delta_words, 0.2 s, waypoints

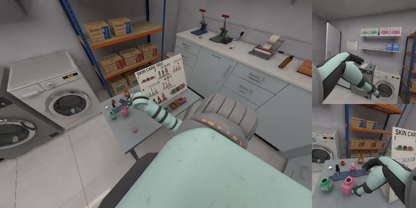R -173 511 414, -56 83 2, 2 -1 100, 61, tips 13 2 105, 20 75 105, 5 77 105. L -516 185 -223, -9 46 88, 91 40 -12, 81, tips 13 10 103, 18 -89 104, 3 -89 105. Base. Head -49 51. Camera 651, 1 78 62, 100 -1 0

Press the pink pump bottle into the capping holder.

R left 5 down 23 away 5 tipaway 0 close 6t500502500i500500500m500498500 L right 0 tipaway 0 B500500500 E500500
